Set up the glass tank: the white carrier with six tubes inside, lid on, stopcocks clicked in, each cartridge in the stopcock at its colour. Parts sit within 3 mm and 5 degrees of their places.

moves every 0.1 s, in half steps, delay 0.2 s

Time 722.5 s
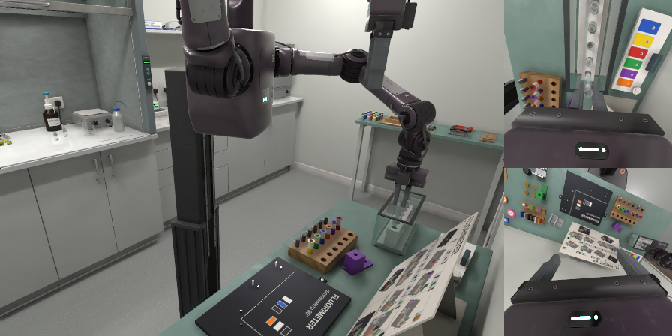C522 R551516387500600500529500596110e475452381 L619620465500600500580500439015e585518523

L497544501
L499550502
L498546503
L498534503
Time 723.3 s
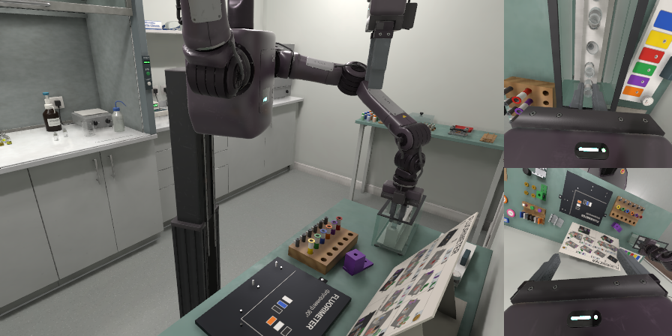C522 R551516387500600500529500596110e475452381 L618635465500600501579500439015e584527518

hold
hold
hold
hold
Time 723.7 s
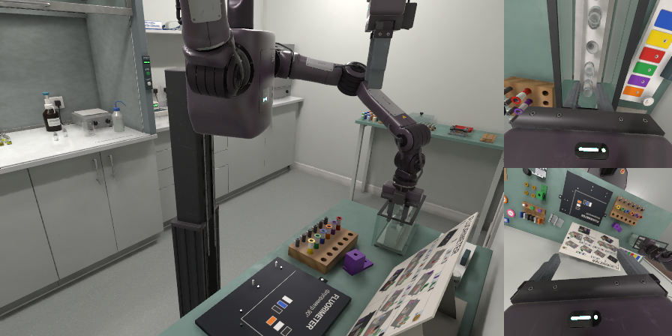C522 R551516387500600500529500596110e475452381 L618635465500600501579500439030e584527518

L498496503
L498484503
L498466503
L498442503e504464512
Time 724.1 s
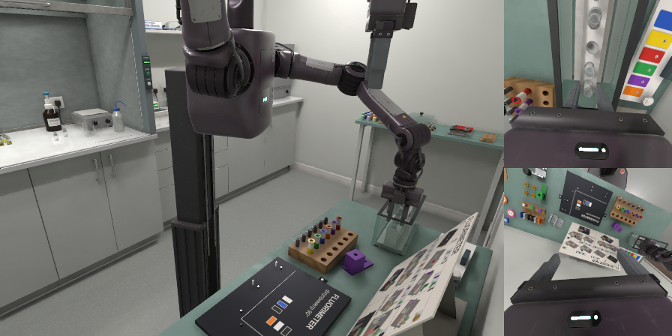C522 R551516387500600500529500596110e475452381 L618635465500600501579500439030e584527518

L498426511500496500500e506454520
Re508498503 L498436539500488500500e505462544
L500458569499478502500e505476565
L503484590497470501500
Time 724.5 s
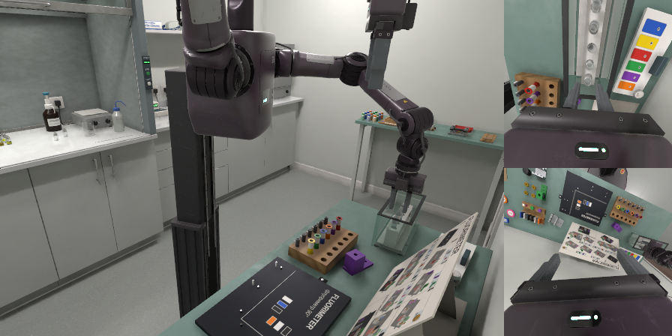C522 R551516387500600500529500596110e475452381 L618621468500600501582500443030e586517526

L503506602500468500500
L504512600500468500500
L502514592500470500500
L500510569500476500500
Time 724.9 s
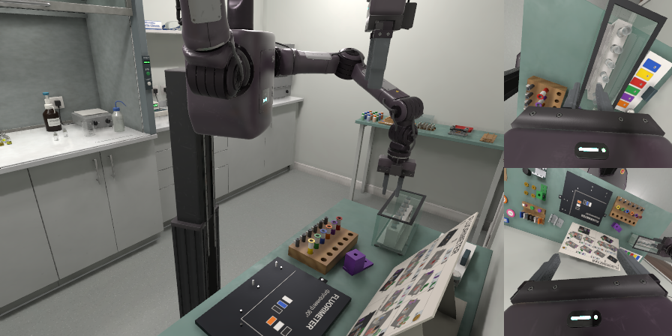C522 R551516388500600500529500596110e475452381 L620620489500600500593500464030e584517545

L499506542500484500500
L500502519
hold
hold
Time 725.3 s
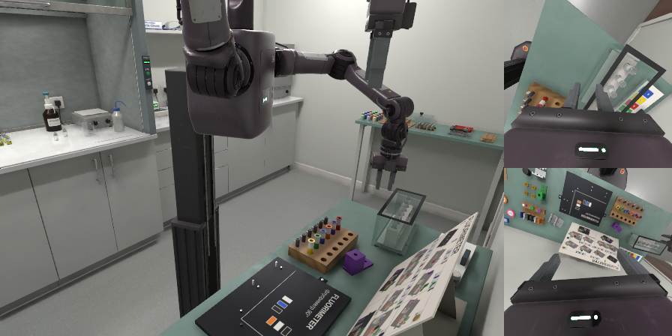C522 R551516388500600500529500596110e475452381 L620622500500600499597499476030e581518553

hold
hold
L496498502
B501502497
B502507487
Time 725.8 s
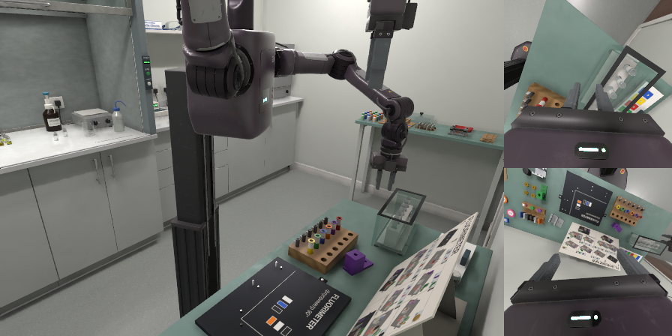C522 R551516388500600500529500596110e475452381 L620622499500600500597500476030e581518553

B505514472
B508520458
B511526447
B513531439
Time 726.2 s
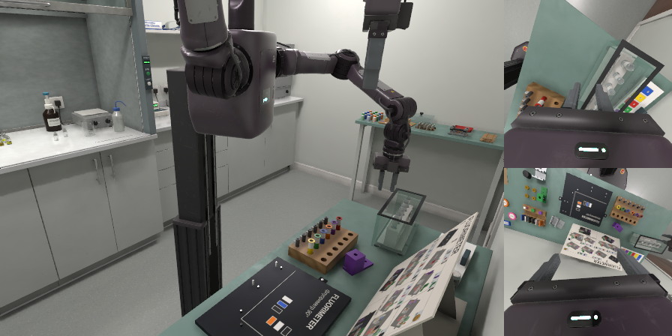C522 R548516386500600500535500594110e471452386 L623622494501600500595499470030e590518549

B515534432
B516535429
B515534429
B514533432
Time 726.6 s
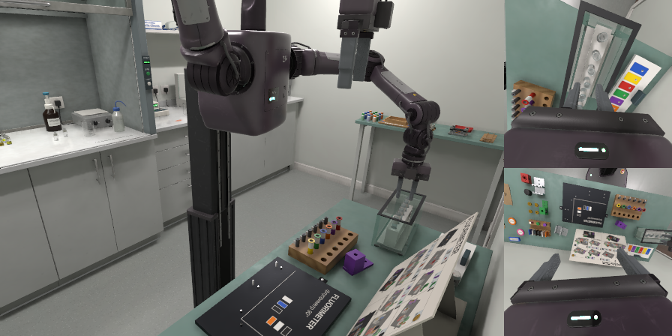C522 R540516386500600500550500587110e465452397 L633622480500600500589500455030e607518541

B513530438
B511526447
B508520459
B506514472
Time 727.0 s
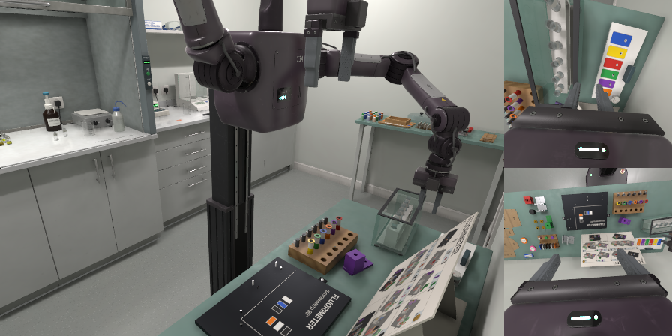C522 R530516387500600500568500573110e458452416 L641622457500600499576500435030e631518520

B503507485
hold
hold
hold
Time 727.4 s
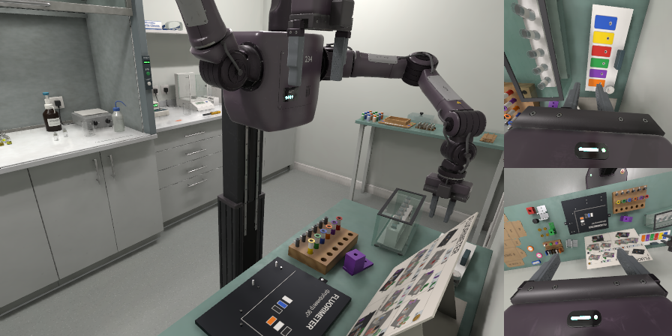C522 R527516388500600500574500568110e456452421 L643622449500600500571500430030e636518515

hold
hold
L503502502500500500540
L514506500500500500540
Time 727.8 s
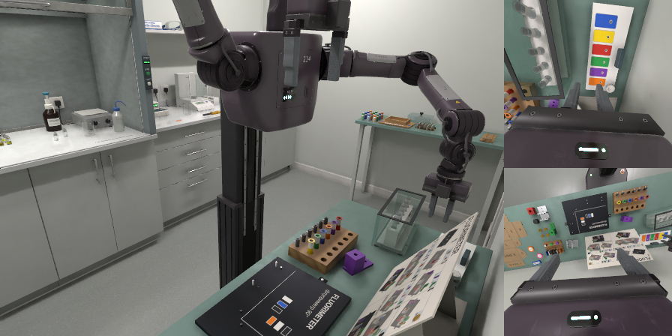C522 R525516387500600500574500568110e457452420 L642622449500600499571499430030e636518515

L530516498500500500540
L554534494500500500540
L568552491500500500540
L552574493500500500540
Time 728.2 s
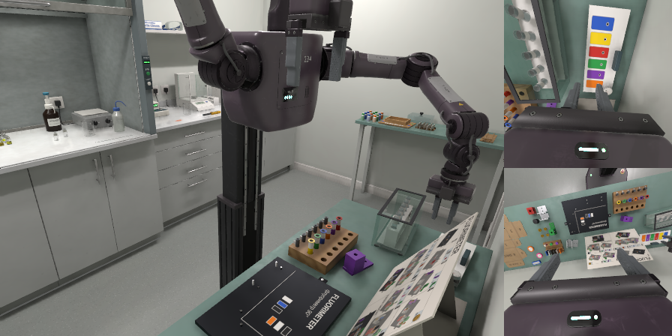C522 R526516388500600500574500568110e457452420 L646624449500600500571500430030e635519514

L528588497500500500540
L511574502500500500540
L501546503498500499540
L496520502499500497540
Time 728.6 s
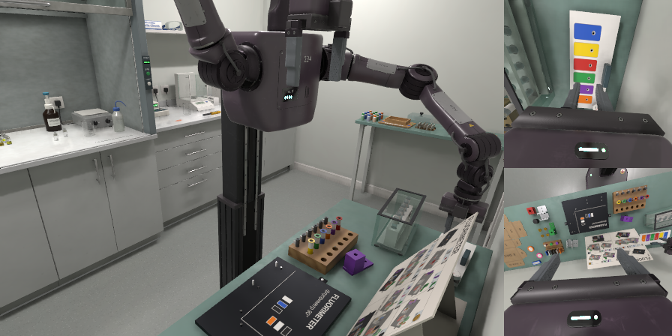C522 R526516387500600500574500568110e457452420 L657642447499600500571501430039e631531503

L496504502499500497540
L499498502500500500535
hold
hold
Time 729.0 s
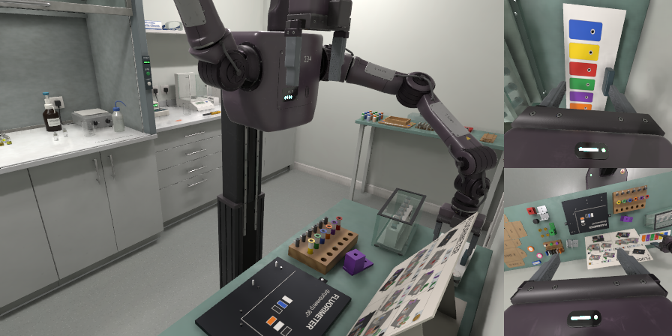C522 R526516388500600500574500568110e457452421 L657646447500600500571500430097e630533502

hold
hold
hold
hold
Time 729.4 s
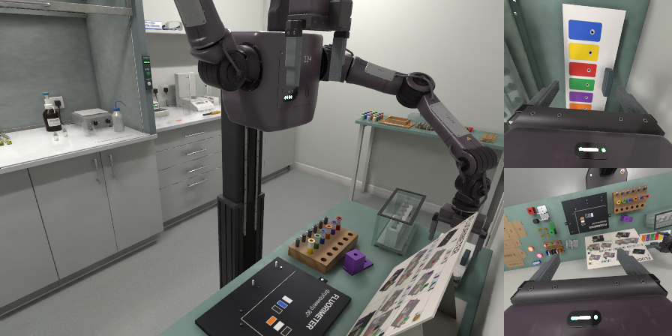C522 R526516387500600500574500568110e457452420 L657646447500600500571501430110e630533502

hold
L496498502
hold
hold
hold
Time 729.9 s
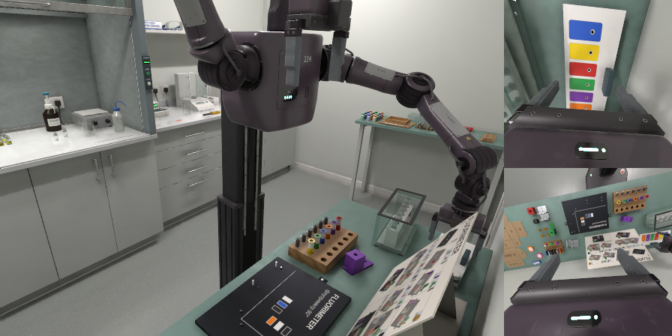C522 R526516387500600500574500568110e457452420 L657646447500600500571500430110e630533502

L499506504
L504518505
L502534504
L498544503498500499500
L498538503
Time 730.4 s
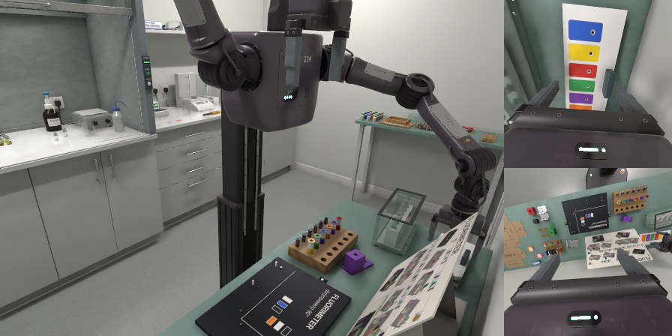C522 R526516388500600500574500568110e457452420 L658649447500600500571500430110e628536500

L498524503
L498512503
L498504503
L498500503
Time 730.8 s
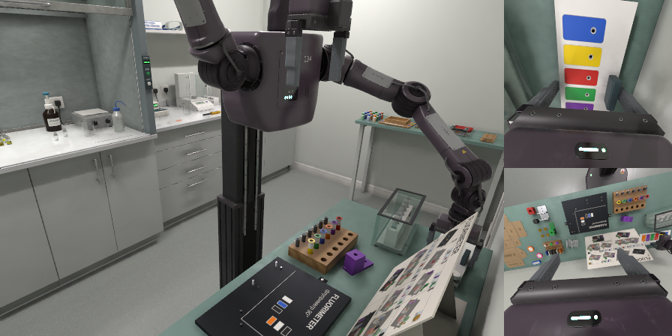C522 R526516387500600500574500568110e457452420 L658657447500600500571500430110e625541498

hold
L499498502500500500485
hold
hold
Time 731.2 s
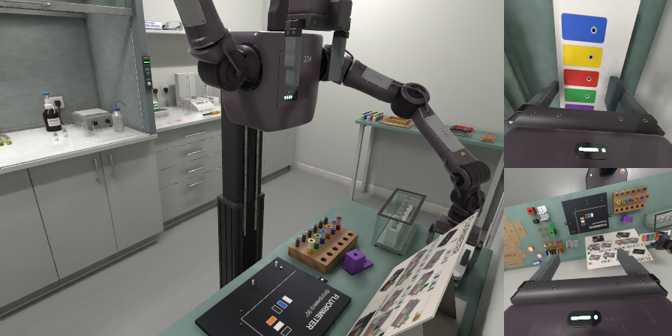C522 R526516387500600500574500568110e457452420 L658657447500600499571500430110e625541498

hold
L498498503
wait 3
L498482503
L498462503
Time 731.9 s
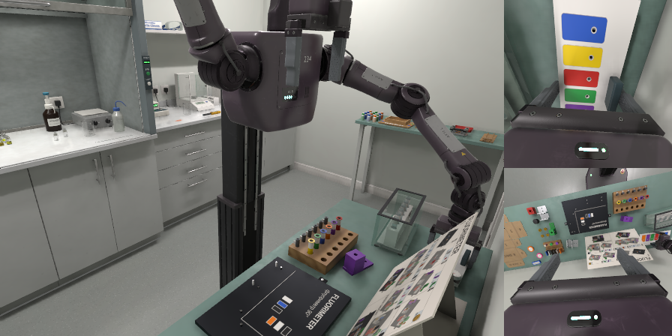C522 R526516387500600500574500568110e457452420 L658658447500600500571500430105e625541498

L499428502e527448517
L496402502
L496390507
L496392514500498500500
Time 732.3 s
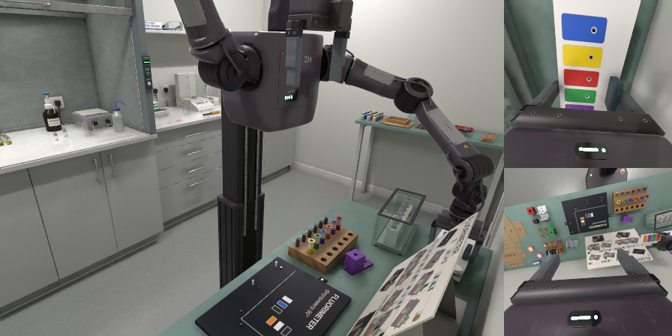C522 R526516387500600500574500568110e457452421 L658650448500600500571500430105e629535502

L495404540500496500500
L492422567500494500500
L490444589501490503500
Re511498498 L490464601499490502500e507476595
